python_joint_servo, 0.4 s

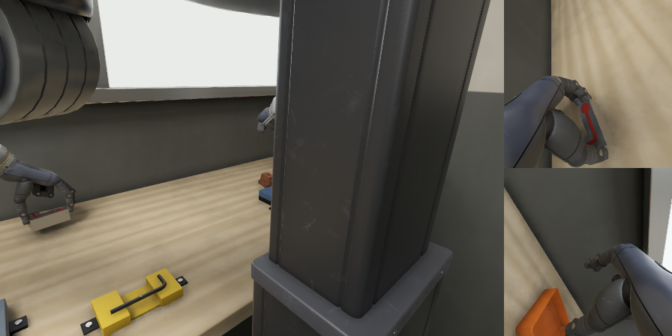R joints 87 87 -105 101 20 -44 38, 515 -520 166, 23 -61 -76, 97 7 23, 86, tips 15 -5 125, 24 94 128, 6 98 125, -10 40 66, -22 39 59. L joints 42 78 -100 60 122 -62 -76, 559 190 49, 0 0 -100, -14 99 0, 71, tips 15 -5 125, 23 -91 125, 6 -91 125, -10 -42 56, -22 -42 51. Torso joints 589. Base. Camera -217 217 377, 71 -62 -32, -65 -76 2
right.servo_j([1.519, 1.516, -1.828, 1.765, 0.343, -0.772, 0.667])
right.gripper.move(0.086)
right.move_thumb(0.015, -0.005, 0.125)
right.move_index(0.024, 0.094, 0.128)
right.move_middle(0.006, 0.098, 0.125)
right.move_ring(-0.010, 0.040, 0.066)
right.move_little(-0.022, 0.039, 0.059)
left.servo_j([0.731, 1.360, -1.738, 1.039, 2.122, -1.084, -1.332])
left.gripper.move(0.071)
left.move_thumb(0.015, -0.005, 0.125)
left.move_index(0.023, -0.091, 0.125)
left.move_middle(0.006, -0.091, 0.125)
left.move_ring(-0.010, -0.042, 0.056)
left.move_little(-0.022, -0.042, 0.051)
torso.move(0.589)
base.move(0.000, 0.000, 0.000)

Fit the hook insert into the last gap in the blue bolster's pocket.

right.servo_j([1.519, 1.514, -1.829, 1.764, 0.342, -0.771, 0.668])
right.move_thumb(0.014, -0.005, 0.124)
right.move_index(0.023, 0.098, 0.125)
right.move_little(-0.021, 0.039, 0.059)
left.servo_j([0.922, 1.473, -1.746, 1.395, 2.104, -1.047, -1.157])
left.gripper.move(0.056)
left.move_thumb(0.018, -0.050, 0.115)
left.move_index(0.022, -0.068, 0.124)
left.move_middle(0.006, -0.068, 0.121)
left.move_ring(-0.010, -0.042, 0.057)
